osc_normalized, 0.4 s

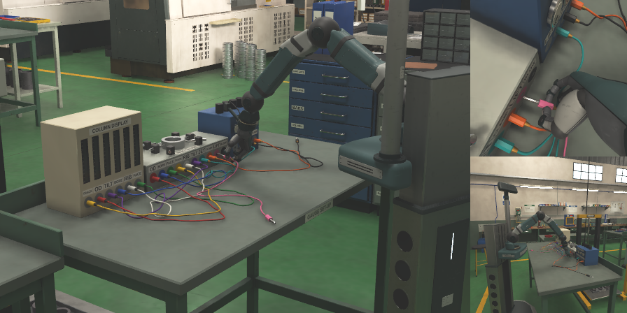R 610 281 25, 12 68 -72, 24 -73 -65, 1, tips 18 35 106, 22 56 108, 6 46 61. Base. Camera -1464 1602 767, 80 -52 -28, -55 -84 0

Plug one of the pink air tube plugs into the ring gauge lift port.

[0.047, 0.025, 0.010, 0.000, 0.000, 0.000, 1.00, 0.000, 0.000, 0.000, 0.000, 0.000, 0.000, 0.000, 0.000, 0.000, 0.000, 0.000, 0.000]
